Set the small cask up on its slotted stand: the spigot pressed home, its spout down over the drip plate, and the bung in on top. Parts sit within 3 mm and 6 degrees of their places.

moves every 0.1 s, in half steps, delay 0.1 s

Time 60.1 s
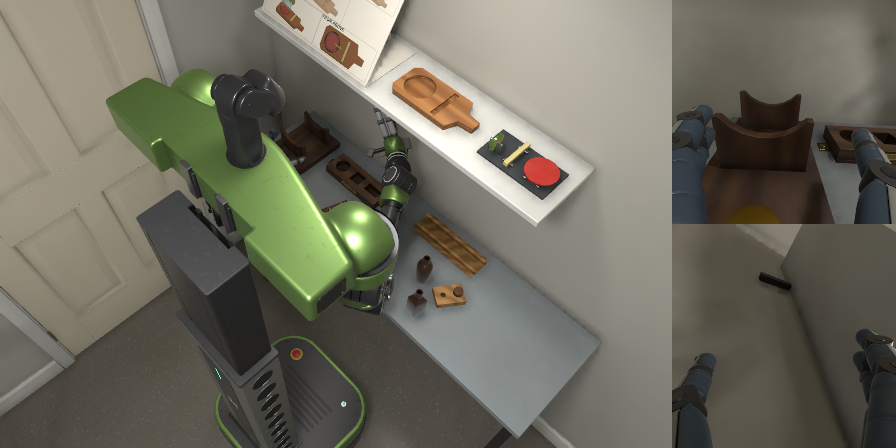C557 R532809551477454586471419449126t500425645i512574646m488574646e515824412 L456877574574503567567502426126t500575645i512426647m488426647e423828479

hold
R495500519508506519500 L505490494503500498500
R486504541511510537500 L513482490505500496500
R472510555515514539500 L519474488508500494500
R463518554512514526500 L521474488509502495500
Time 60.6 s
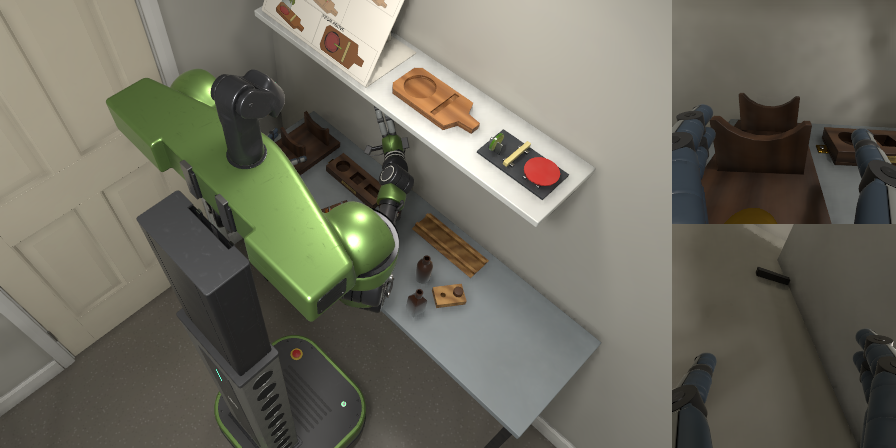C557 R532809553481451585474419448126t500425645i512574646m488574646e514823414 L456876573574502567567503426126t500575645i512426647m488426647e424828478

R463518541510512513500 L518478491506502495500
R470514526505510504500 L514482492505500496500
R475512517504508499500 L512486493505500496500
R474508512504506499500 L511486491
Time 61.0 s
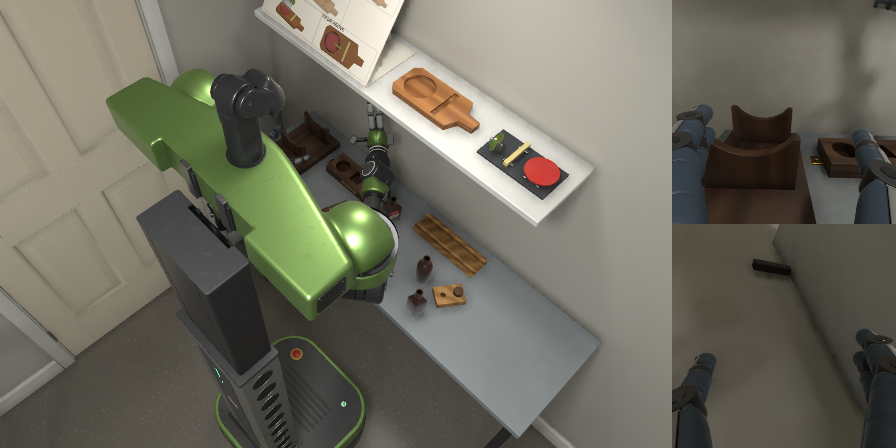C557 R526812563496443582483420443126t500425645i512574646m488574646e511820422 L460872572575497567567504426126t500575645i512426647m488426647e425829475

R473508514504506499500 L512486493505500496500
R464510518506510498500 L518482494505500496500
R454514523509516498500 L525478493506500495500
R454514518512520509500 L532476493506500495500
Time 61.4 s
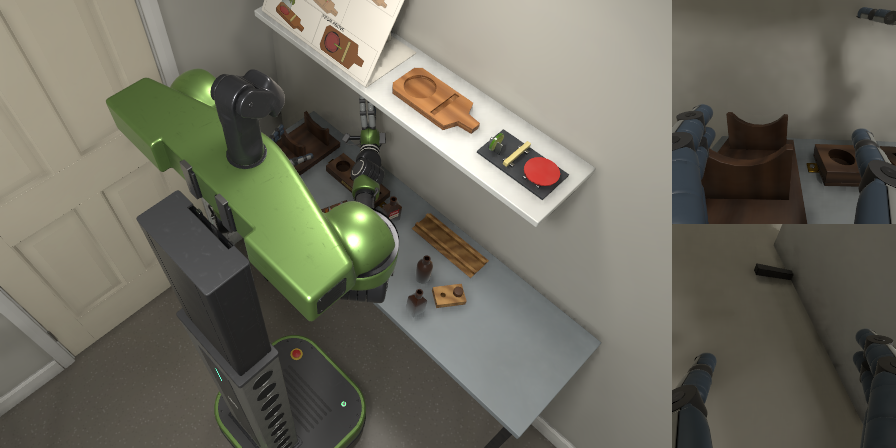C557 R521814566499440580480422441126t500425645i512574646m488574646e509818426 L462869571574494567567504426126t500575645i512426647m488426647e426829474

R462510509516522521500 L537478492506500495500
R486508495518522539500 L535480493506500495500
R509510485520522552500 L532484493
R528516478522522561500 L529486495
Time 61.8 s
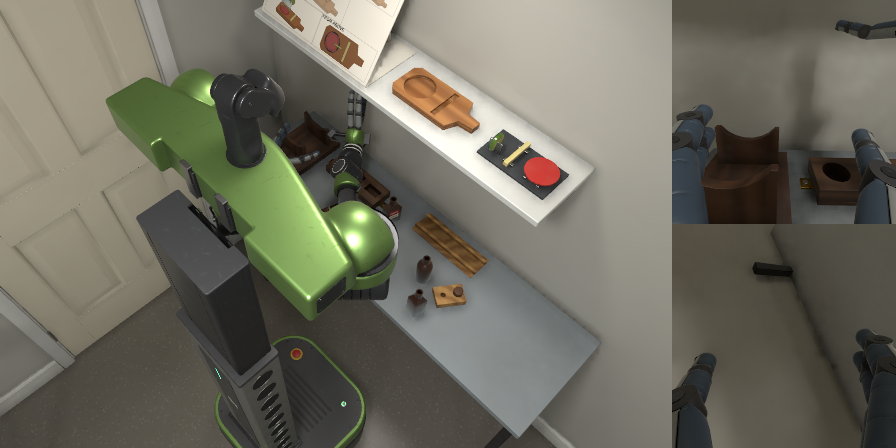C557 R514816568515434574480425437126t500425645i512574646m488574646e504813433 L468866571574490566567505426126t500575645i512426647m488426647e427830471

R535520473523524563500 L529490498502498499500
R536524465525526562500 L534492499
R534522456528530559500 L540496502
R534522446530536555500 L547496502499498498500
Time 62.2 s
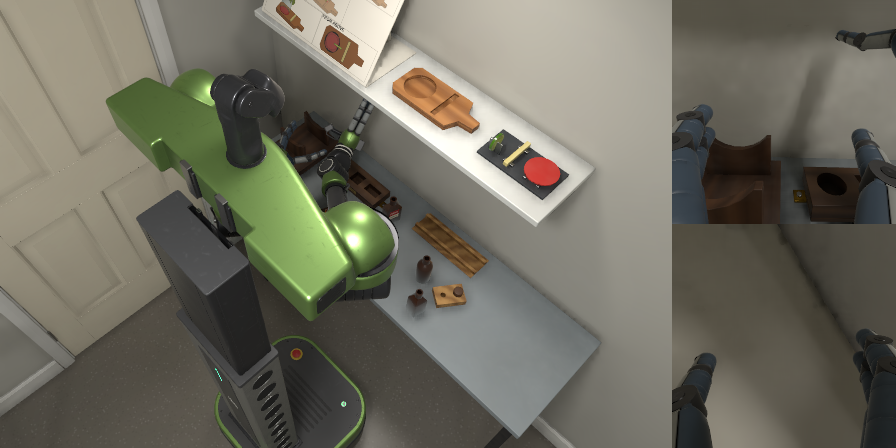C557 R520819565545436562496429430126t500425645i512574646m488574646e500810438 L473864571574488567567505426126t500575645i512426647m488426647e428830470

R535518437532540551500 L554498501497496500500
R536516429534544547500 L561502501497496502500
R540514424537544545500 L566502500497496502500
R543514421538546542500 L569502497497498502500
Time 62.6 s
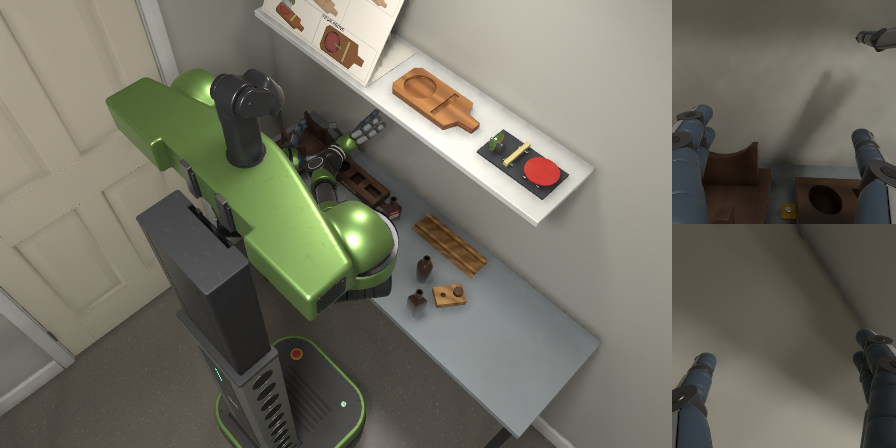C557 R528824554579449535501445417126t500425645i512574646m488574646e496806442 L483864572572489568569504428126t500575645i512426647m488426647e429830469

R543512421539546541500 L569502494497498502500
R543512421541546539500 L573502489497498502500
R543512421542546538500 L575500482497498502500
R544512423543548535500 L578498477496500501500
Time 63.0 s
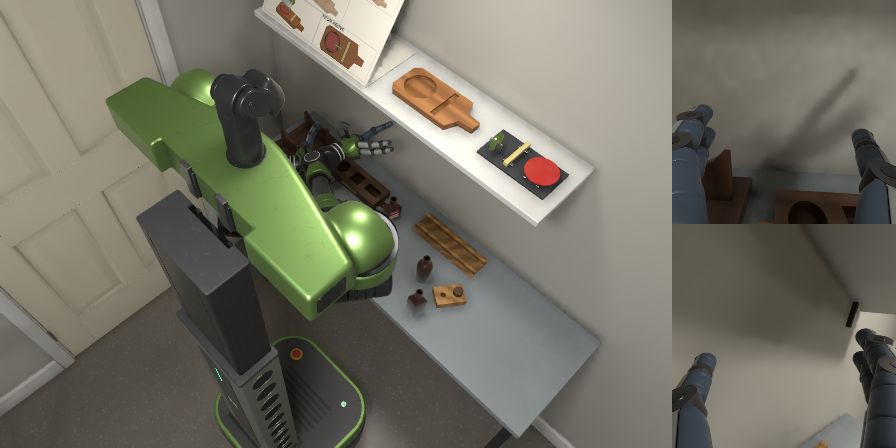C557 R535827542594465505491461408126t500425645i512574646m488574646e494802446 L494865572571491569570504429126t500575645i512426647m488426647e431830469

R541512425544548534500 L579496471
R538512432546548533500 L581494465497502500500
R537514436547548532500 L582492459497504500500
R539514442546548530500 L583488453496504498500
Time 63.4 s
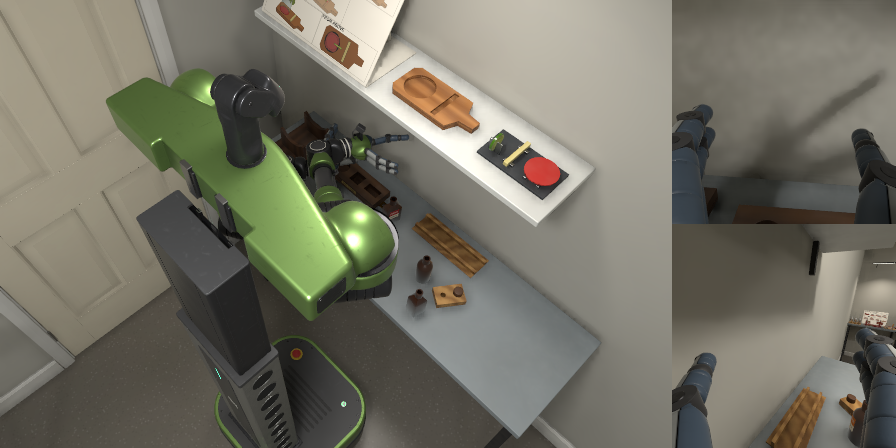C557 R543831527595493468468484407126t500425645i512574646m488574646e495800448 L510865568571493570570503429126t500575645i512426647m488426647e432830468

R535512447546548527500 L582486446496504498500
R536510455548546526500 L582484439496506498500
R534510459548546526500 L581482432498506497500
R533508464547544524500 L576482428496506495500
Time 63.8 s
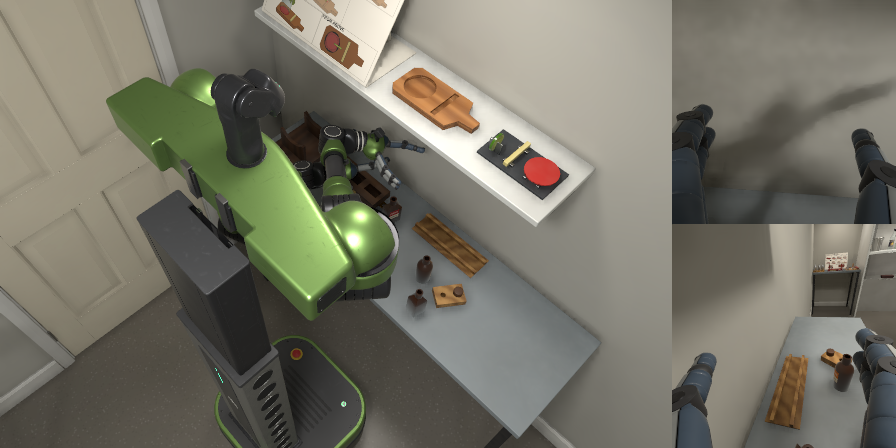C557 R550834517581522445443502418126t500425645i512574646m488574646e500798451 L525863559573494569569500427126t500575645i512426647m488426647e432830466

R531504471546542523500 L571480425496508495500
R527502479540536519500 L559482429496508495500
R526500485532530515500 L548484438498508497500
R520498490524522512500 L535488450498506497500
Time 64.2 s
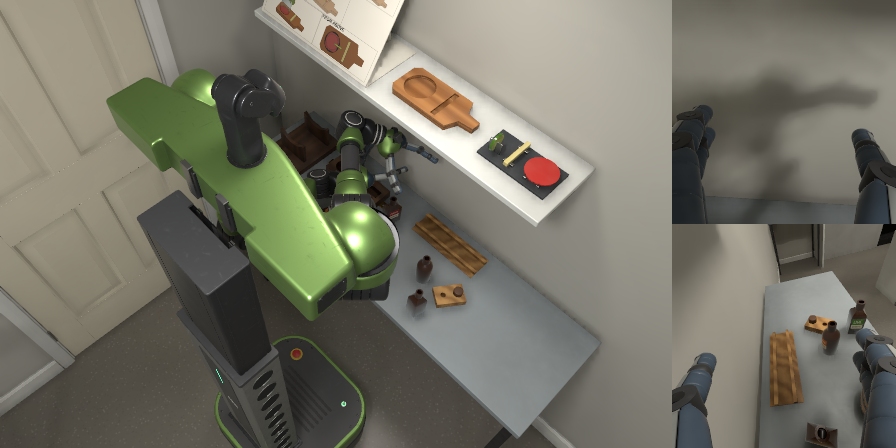C557 R555837512560549436423512437126t500425645i512574646m488574646e506797451 L538860547575494566566497425126t500575645i512426647m488426647e432830463

R514496492519516508500 L525490463
L513492477
R504498495504504502500
hold
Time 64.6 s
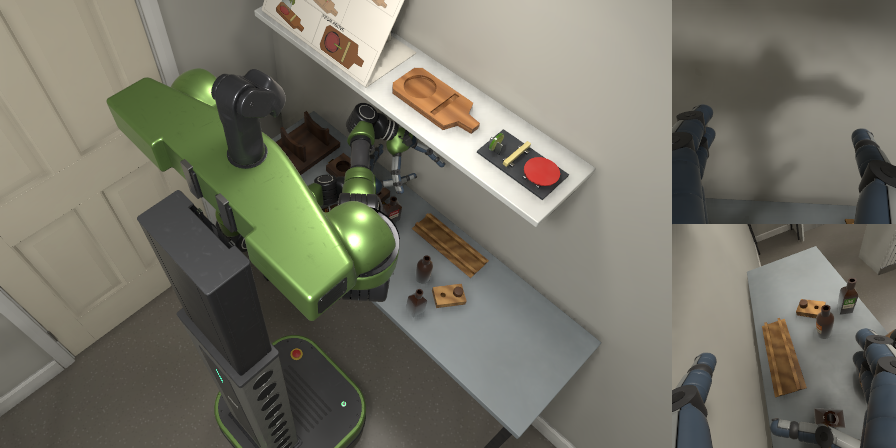C557 R557837511549560437416515448126t500425645i512574646m488574646e509797451 L543858540576494564564495423126t500575645i512426647m488426647e431830462

L500498497
hold
hold
B497506496
B491517489
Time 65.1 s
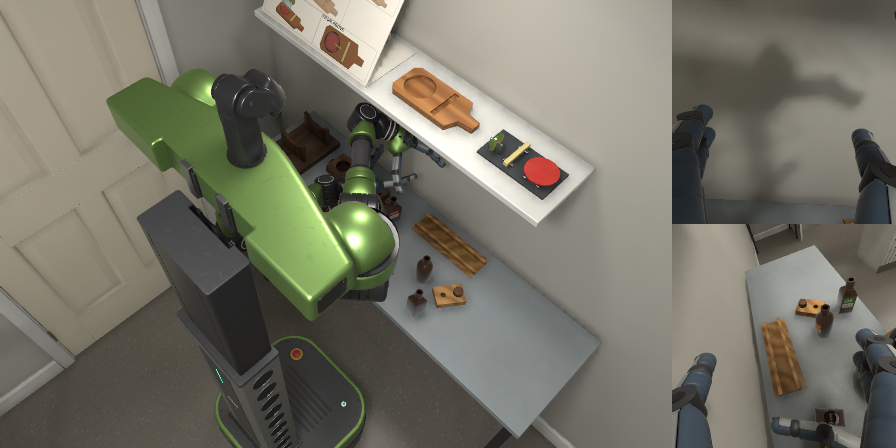C557 R558837511549560437416515448126t500425645i512574646m488574646e509797451 L543858540577494564564495423126t500575645i512426647m488426647e431830462

B484530481
B479541475
B475549470
B472554466
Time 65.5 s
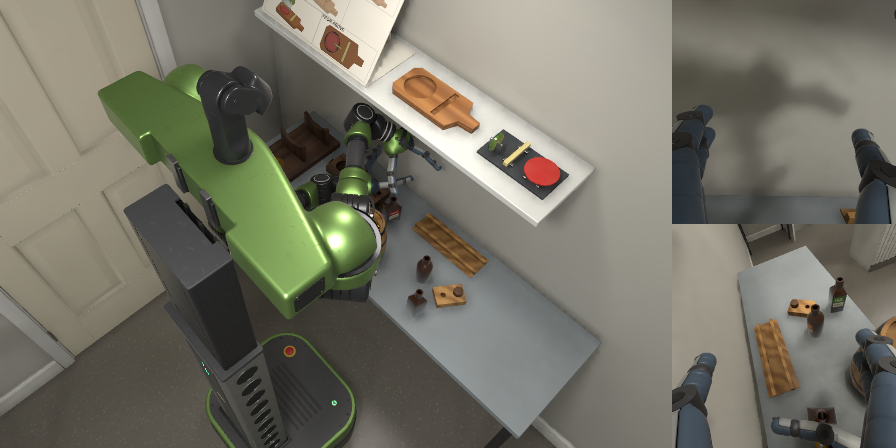C557 R552837509545561435413514453126t500425645i512574646m488574646e500797452 L539858539580494560560495420126t500575645i512426647m488426647e422830467

B471556464
B472555465
B474550468
B478543472
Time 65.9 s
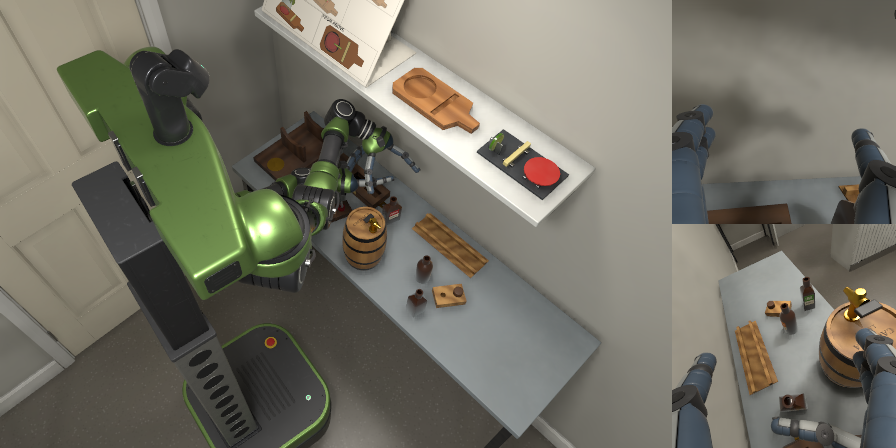C557 R536837509539560430409515462126t500425645i512574646m488574646e480797457 L526858540585493552551495414126t500575645i512426647m488426647e404830479

B483534478
B488522486
B494510494
hold
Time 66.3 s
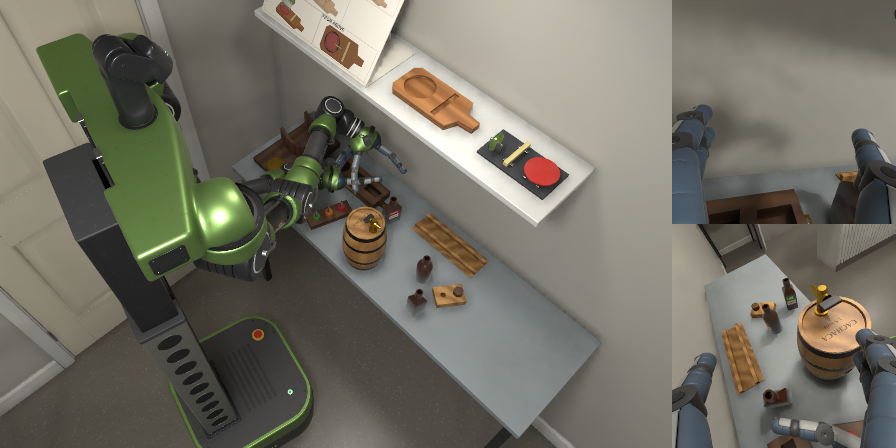C557 R527837509534560428406515468126t500425645i512574646m488574646e467797460 L519858541589493546546494411126t500575645i512426647m488426647e394830488

hold
hold
hold
R490496502
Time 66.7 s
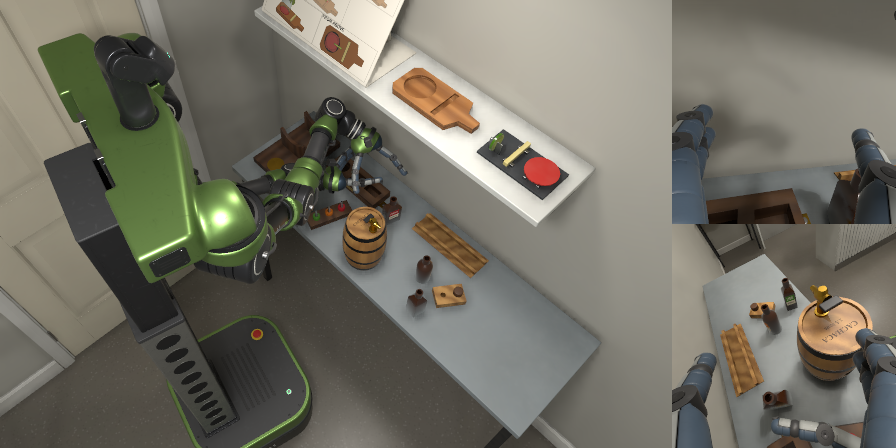C557 R528837508534561428406514468126t500425645i512574646m488574646e467797460 L520858539589494546545495411126t500575645i512426647m488426647e393830488

hold
hold
hold
hold
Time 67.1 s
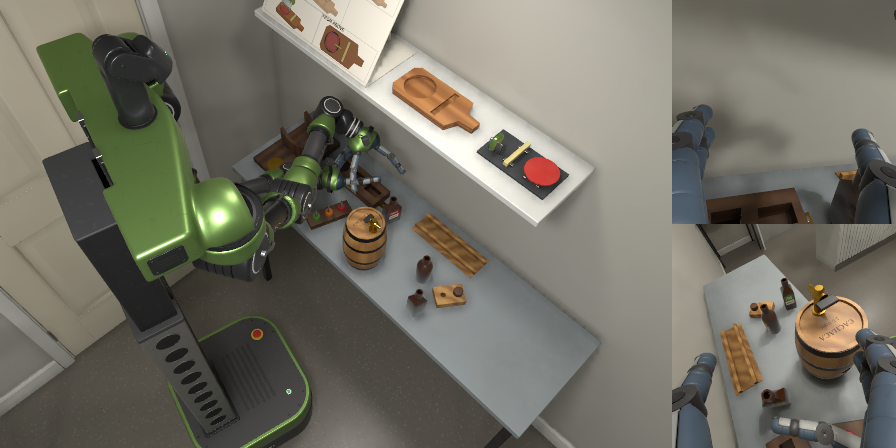C557 R526837509534560428406515468126t500425645i512574646m488574646e467797461 L519858540589494546545495411126t500575645i512426647m488426647e393830488

R497502495 L483504486
R490508497500500503500 L462512474500502500500
R481516498 L432520454500504500500
R478520498499500504500 L409524438500506500500
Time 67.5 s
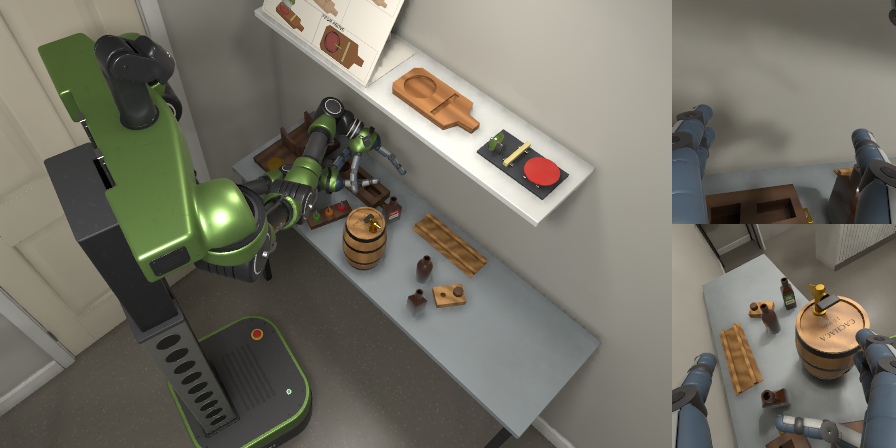C557 R527837509534560428406514468126t500425645i512574646m488574646e466797461 L518859539589494546545495411126t500575645i512426647m488426647e391830487

R477526494499500504500 L396526422503508500500
R477528494499500507500 L393522409503510500500
R475532492499500507500 L399518399503512500500
R474534494499500507500 L410514392503516500500
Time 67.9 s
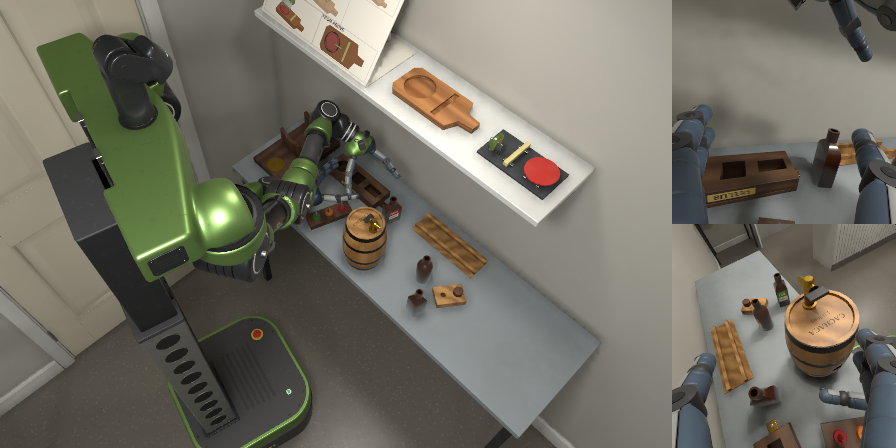C557 R522842509532561427406511468126t500425645i512574646m488574646e465798461 L500864526591494541541495409126t500575645i512426647m488426647e376829478

R468540492499500507500 L432516382506522499500
R464544494498500509500 L455522375507528504500
R461548488497500510500 L483540372506532508500
R463546485497500510500 L504556379503534513500
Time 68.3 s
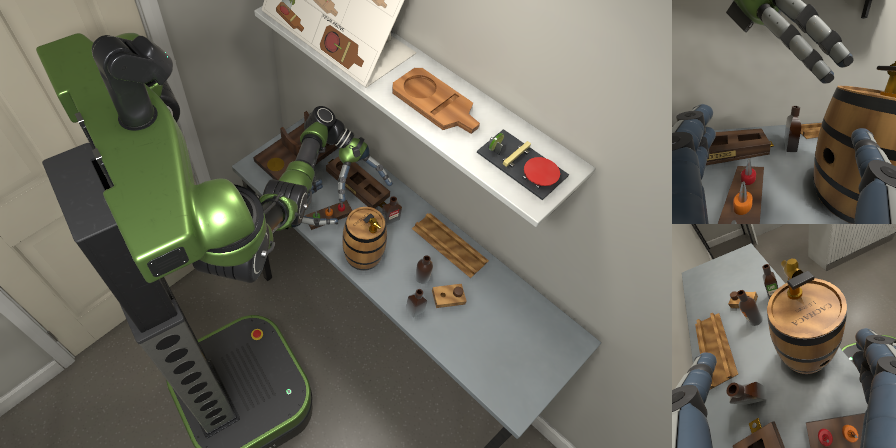C557 R517849508529561427406506468126t500425645i512574646m488574646e464798461 L487867505595494530530498405126t500575645i512426647m488426647e363825474

R470544480498500509500 L521570390499532517500
R479538478498498506500 L530572403496526520500
R490530474 L536554434497518516500
R499524473499500502500 L538530464
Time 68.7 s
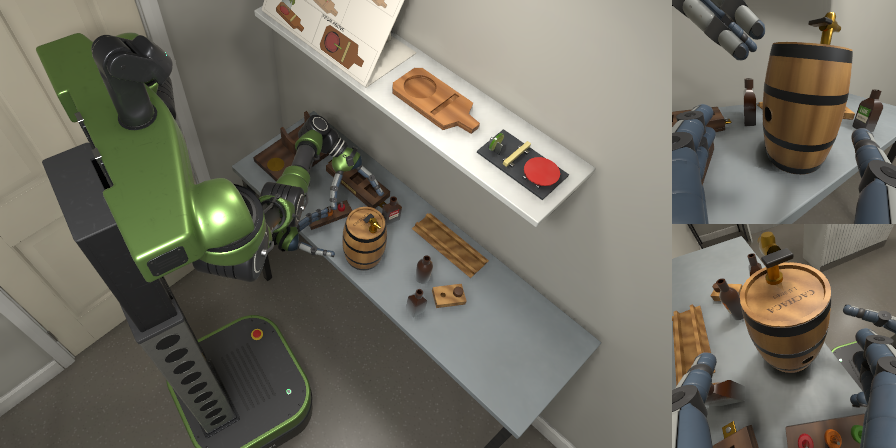C557 R512856506526561425405501468126t500425645i512574646m488574646e462800460 L489876488599501514514500401126t500575645i512426647m488426647e364826481

R502514478 L529510487
hold
R499500494
hold
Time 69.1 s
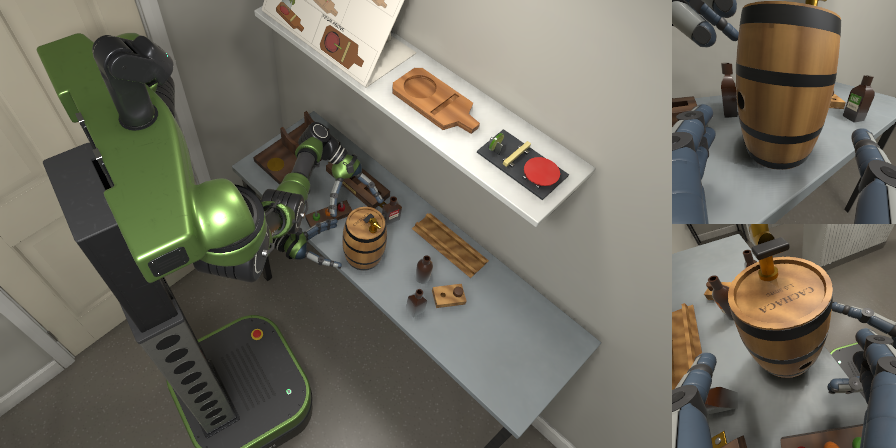C557 R512860502526561425405500467126t500425645i512574646m488574646e462802457 L495882481599506508508500400126t500575645i512426647m488426647e369828484

hold
Lt500501499i500498499m500498499
Lt500509495i500491495m500491495
Lt500519489i500481489m500481489
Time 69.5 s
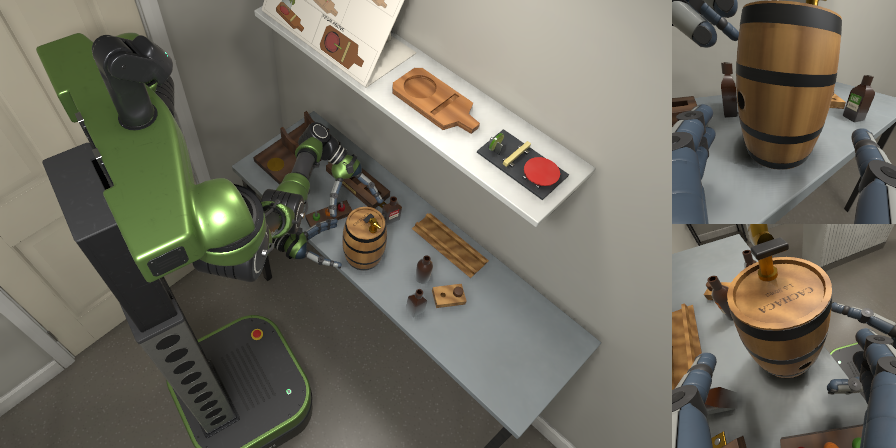C557 R512860502526561425405500467126t500425645i512574646m488574646e462803457 L495882481599506508508500400126t500575645i512426647m488426647e369828484

Lt500524484i500476484m500476484
Lt500519486i500480486m500480486
hold
hold
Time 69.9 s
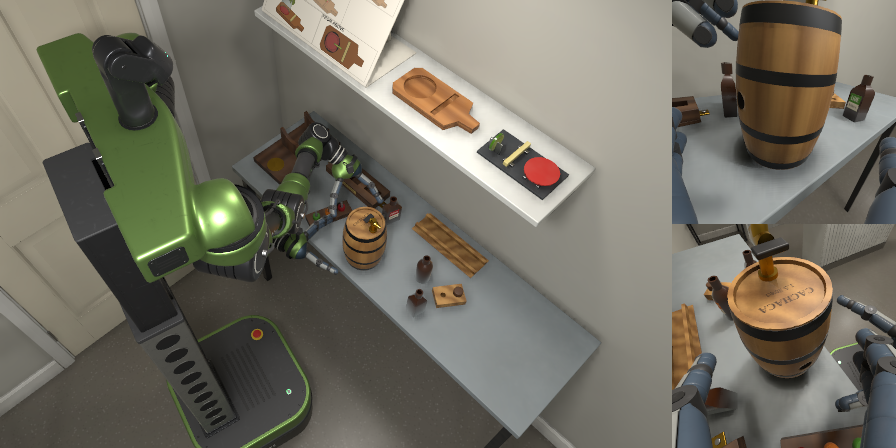C557 R512860502526561425405500467126t500425645i512574646m488574646e462803457 L495882481599506508508500400126t500598631i512403633m488403633e369828484

hold
hold
Rt500498499i500501499m500501499
Rt500491496i500509496m500509496
Rt500481489i500519489m500519489
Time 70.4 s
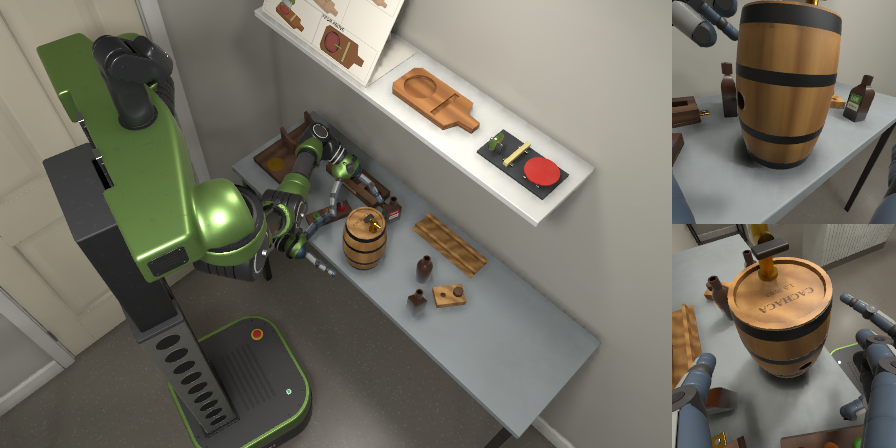C557 R512860502526561425405500467126t500424645i512575646m488575646e462803457 L495882481599506508508500400126t500603627i512398629m488398629e369828484

Rt500477485i500524485m500524485
Rt500481486i500520486m500520486
hold
hold
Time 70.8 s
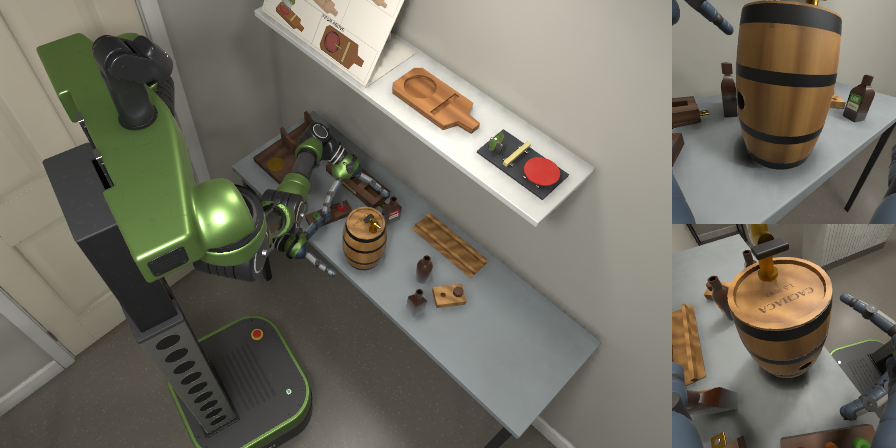C557 R512860502526561425405500467126t500400630i512599631m488599631e462803457 L495882481599506508508500400126t500603627i512398629m488398629e369828484

hold
hold
R504512480500498500500t500509505i500491505m500491505 L520500498t500491506i500510506m500510506
R508524465500496500500t500513508i500487508m500487508 L541500500502498501500t500487509i500513509m500513509
R512536451t500511507i500488508m500488508 L558502501t500488508i500513508m500513508
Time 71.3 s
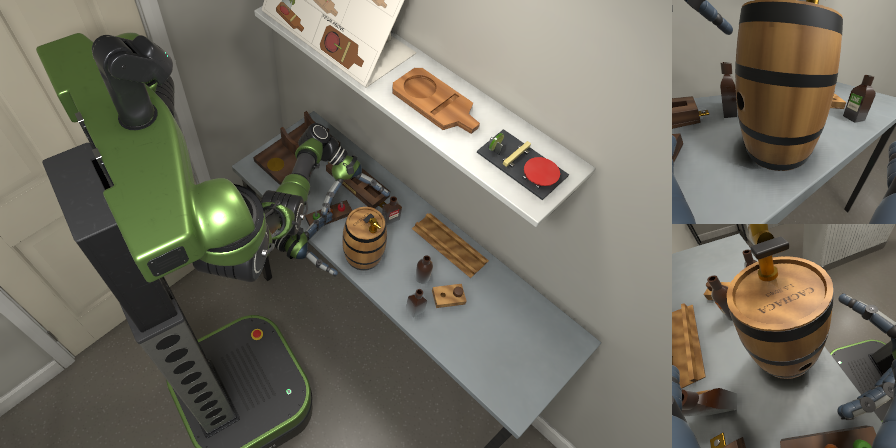C557 R512862500526561425406500467126t500402631i512597632m488597632e462803456 L497882482599506508508500400126t500598630i512403632m488403632e370828484

R515536450t500512509i500488508m500489508 L561502501502496501500t500489507i500511507m500511507
R515536450t500504503i500498501m500498501 L560504500t500494504
R514534455500498500500t500514507i500490504m500490504 L556502502t500496503i500505504m500505504
R510530459t500503501i500498501m500496502 L550502502t500497502m500503502
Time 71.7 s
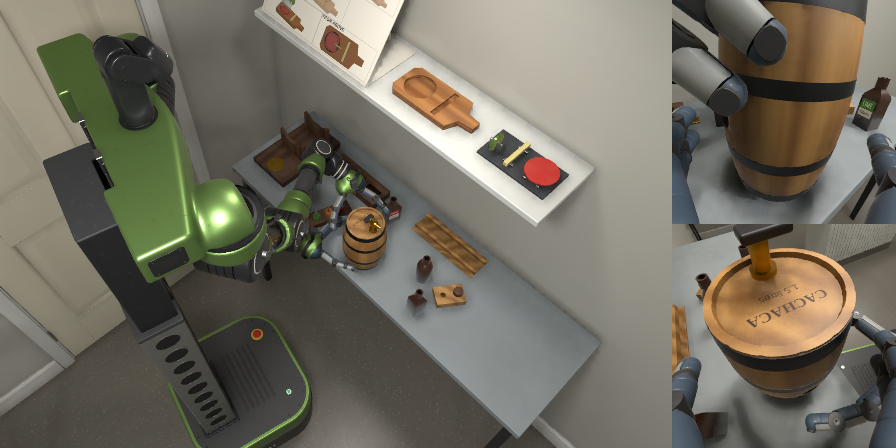C557 R515868492527561425406500466126t500414639i512586639m488587639e461810448 L508883482599507510510500401126t500586638i512416640m488415640e379830485

R509526464t500512506i500490505m500489506 L543502502t500495502i500505502m500505502
R506516474t500521507i500484507m500482507 L528500500t500498501i500501500m500501500
R503508487t500496499i500501500m500501500 Lt500496502i500505502m500504502
Rt500492497i500504499m500505498 Lt500491504i500508504m500508504
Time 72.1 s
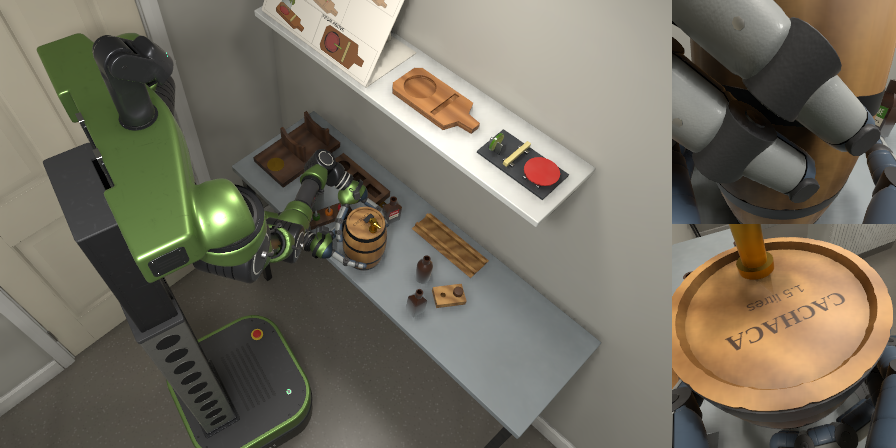C557 R517872487528561426406500465126t500429645i512574645m488572645e461814443 L515883483599507510510500401126t500582640i512419642m488419642e387830486

Rt500506502i500491503m500493503 Lt500501500i500501501m500500501
Rt500526506i500477506m500478506 Lt500496503i500507503m500506503
Rt500498500i500502500m500501500 Lt500489503i500509502m500509502
R500498497t500505502i500494502m500496501 Lt500492503i500509502
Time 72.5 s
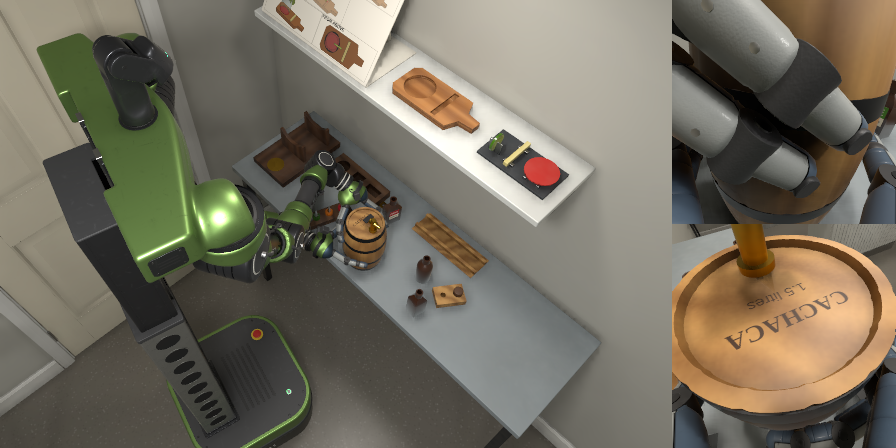C557 R517873487528561426406500465126t500429645i512572646m488571646e461814443 L515883483599507510510500401126t500579642i512424645m488422644e387830486

Rt500519505i500483505m500485504 Li500502501m500507501
Rt500534505i500472505m500473505 Lt500490504i500509504m500507503
Rt500537504i500469505m500470505 Lt500476506i500520505m500517505
Ri500469505 Lt500463506i500530506m500527506
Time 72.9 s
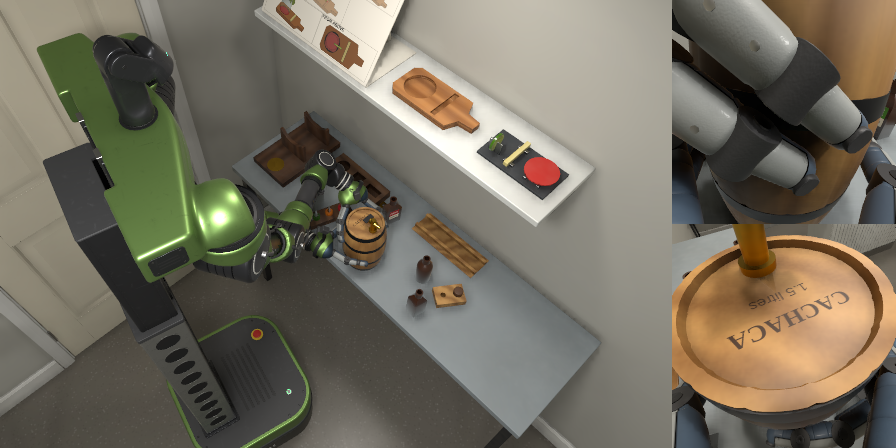C557 R517873487528561426406500465124t500430646i512572646m488571646e461814443 L515883483599507510510500401126t500574645i512427646m488429646e387830486

Lt500462505i500531505m500529505
Rm500470505 Li500531505
Li500532505
Lm500530505
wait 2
R498486496501500498500 L500488500
R498472496 L499472502
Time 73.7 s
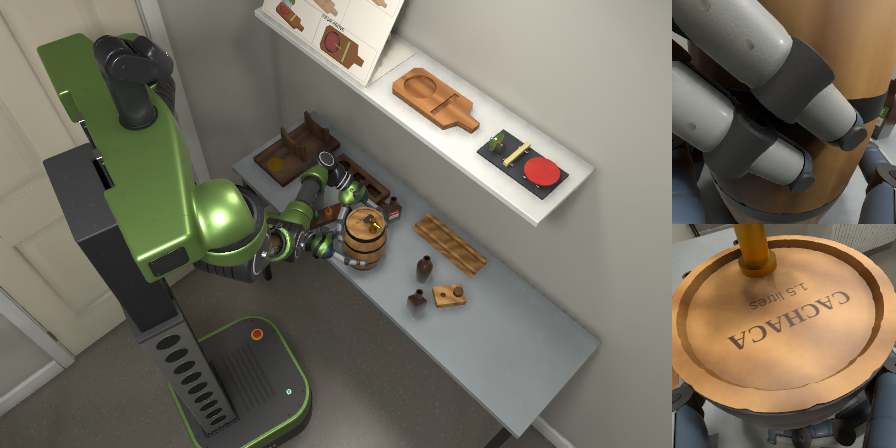C557 R517873487527561426406500465124t500431646i512572646m488571646e461814443 L515883483599507511511500401126t500571645i512427646m488429646e387830486

R498446499506502499500 L501448506504504498500
R496426505511506499500 L499428514510508498500
R493412521522514495500 L498414534522516495500
R491408536535522492500 L494412557535522492500
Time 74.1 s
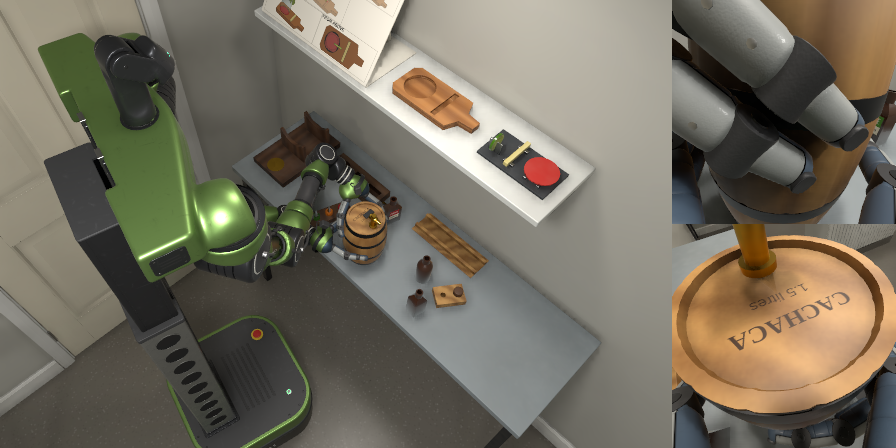C557 R517864488525564428405501468124t500431646i512572646m488571646e461815441 L515875484599506508508505400126t500571645i512428646m488429646e383830486

R490418556546528488500 L494424583545528490500
R489434566551530488500 L494438599551532488500
R486450574554530488500 L495452607554532488500
R485458575556528489500 L493460609557530487500
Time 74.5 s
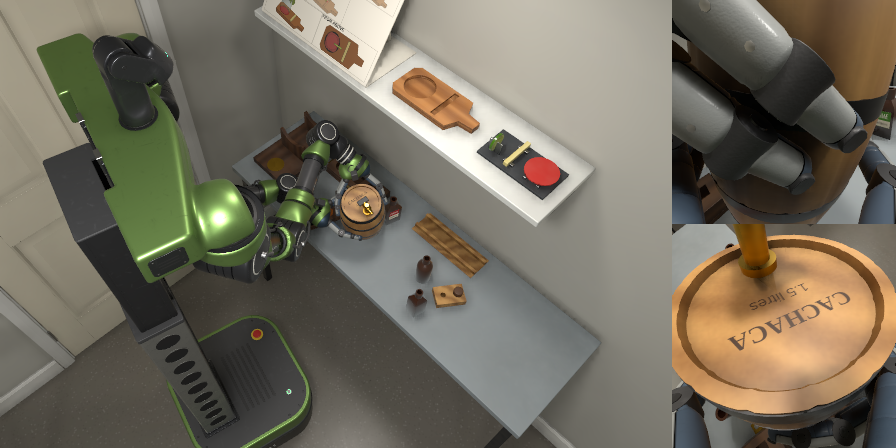C557 R515852496520579441402512484123t500431646i512572646m488571646e462813443 L513864496600501494494528404126t500571645i512427646m488429646e383830484

R482466576557526487500 L492464610559528489500
R479474576559526489500 L491468609559526489500
R479482576559524489500 L490474606557524490500
R480488572556522489500 L493478600554524490500
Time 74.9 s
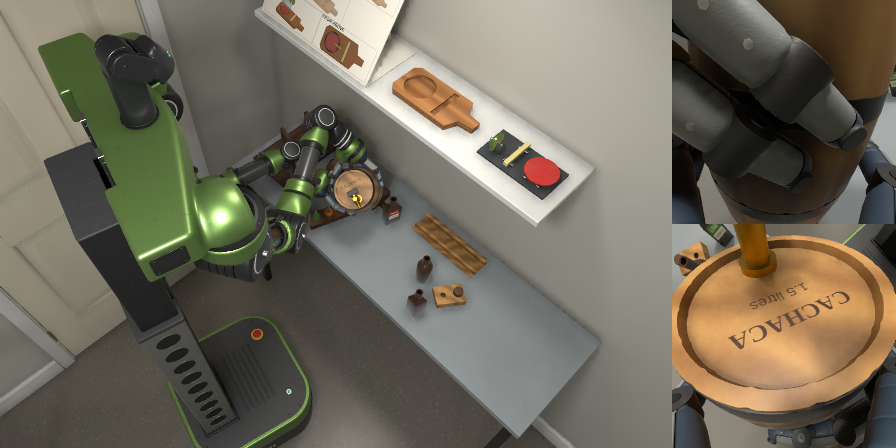C557 R512847513517595472403521510123t500431646i512572646m488571646e462811447 L511858517597500475481563425126t500571645i512428646m488429646e393830489

R483494558547518490500 L494482583548518493500
R487496544536512494500 L496486561536514494500
R491496524521506497500 L498490534523508498500
hold
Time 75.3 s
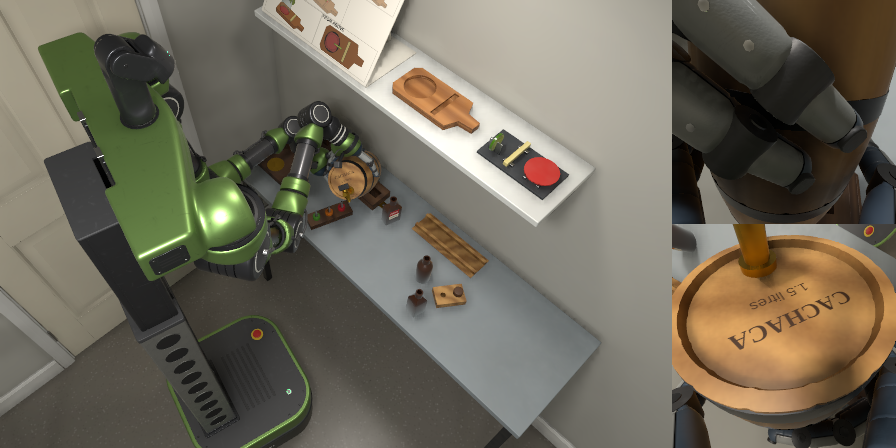C557 R509847524520598497406520526123t500431646i512572646m488571646e460811447 L510856531594503465477582447126t500571645i512428646m488429646e401829497

hold
hold
B500501500
B498508500
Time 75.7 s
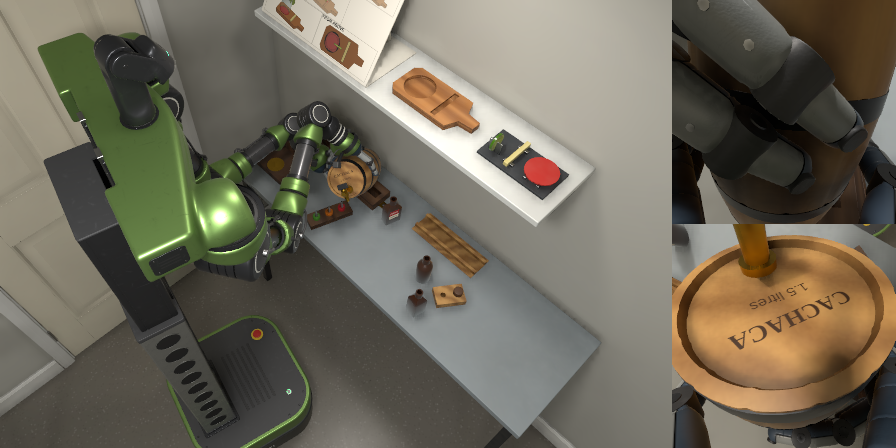C557 R509847525520598499406520527123t500431646i512572646m488571646e460811447 L510856532593504464477583450126t500571645i512428646m488429646e402829499

B496520500
B493533500
B491543500
B489549499
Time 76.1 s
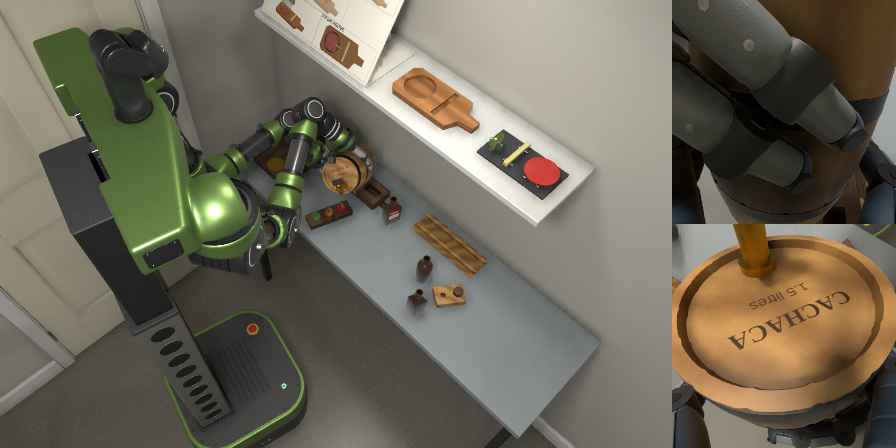C557 R504846531520598500406519527123t500431646i512572646m488571646e455811453 L504856538593505464476583450126t500572645i512428646m488429646e397829504

B489550499
B490546500
B492537500
B495525499
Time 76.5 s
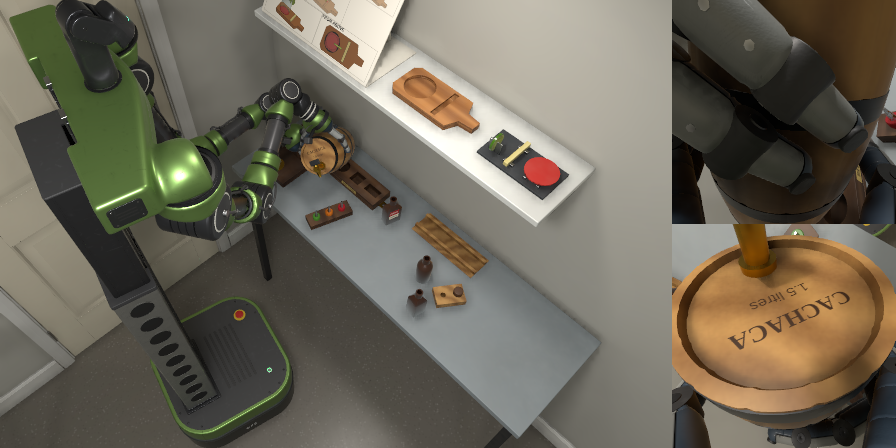C557 R487846549521598499406520527123t500431646i512572646m488571646e441811468 L488856556593504464477583449126t500572645i512428646m488429646e382829520

B498511499
hold
hold
hold
